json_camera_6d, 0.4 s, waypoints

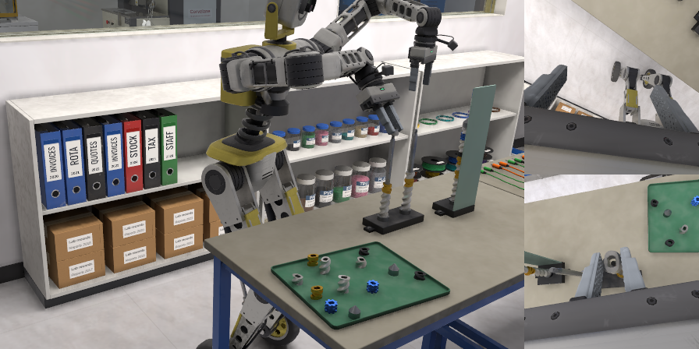R 351 -123 1621, 41 89 -20, -75 21 -62, 24. L 504 -290 1955, -4 93 36, -56 27 -78, 110. Base. Camera 741, 4 -93 -36
{"right": {"position": [0.351, -0.123, 1.621], "rotation": [0.514, -0.405, -0.756, -0.755, 0.206, -0.623], "gripper": 0.024}, "left": {"position": [0.504, -0.290, 1.955], "rotation": [0.827, 0.234, -0.512, -0.561, 0.275, -0.781], "gripper": 0.110}, "base": [0.000, 0.000, 0.000]}

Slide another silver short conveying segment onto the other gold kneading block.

{"right": {"position": [0.347, -0.048, 1.650], "rotation": [0.514, -0.406, -0.756, -0.754, 0.206, -0.624], "gripper": 0.000}, "left": {"position": [0.504, -0.290, 1.955], "rotation": [0.827, 0.234, -0.512, -0.561, 0.274, -0.781], "gripper": 0.110}, "base": [0.000, 0.000, 0.000]}
